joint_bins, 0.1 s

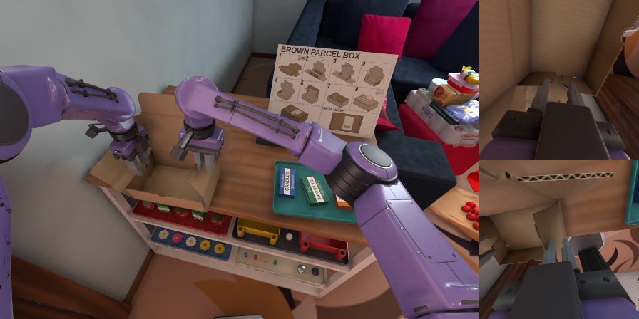R joints 87 2 104 71 -53 -125 127, 508 73 937, 1 4 -100, -26 -97 -4, 15. L joints 135 0 -5 84 20 -63 -93, 564 279 877, -3 1 -100, -97 25 3, 37. Torso joints 666. Base. Head -2 48. Camera 124 -5 1381, 67 -3 -74, -4 -100 0

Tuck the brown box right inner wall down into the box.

128 127 128 127 128 128 128 41 128 128 128 128 128 128 128 105 128 128 128 128 128 128
